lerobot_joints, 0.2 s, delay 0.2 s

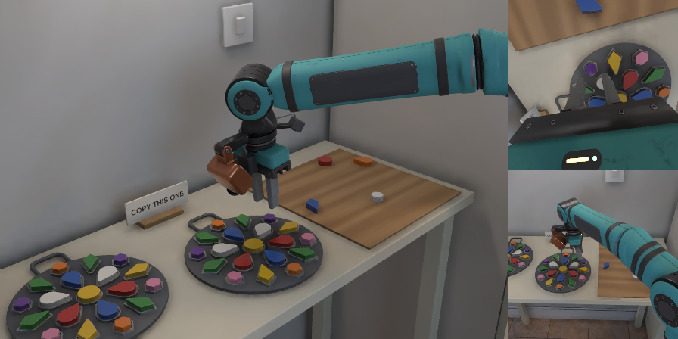R joints -33 15 86 -6 83 -56, 687 374 69, 0 -13 -99, -100 0 0, 31. Camera -45 1062 597, 67 -61 -42, -68 -74 -2
{"j1.pos": -32.8, "j2.pos": 14.6, "j3.pos": 86.3, "j4.pos": -6.5, "j5.pos": 82.9, "j6.pos": -56.3, "grip.pos": 28}

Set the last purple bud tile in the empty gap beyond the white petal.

{"j1.pos": -37.5, "j2.pos": 14.7, "j3.pos": 78.9, "j4.pos": -2.3, "j5.pos": 87.7, "j6.pos": -52.5, "grip.pos": 95}
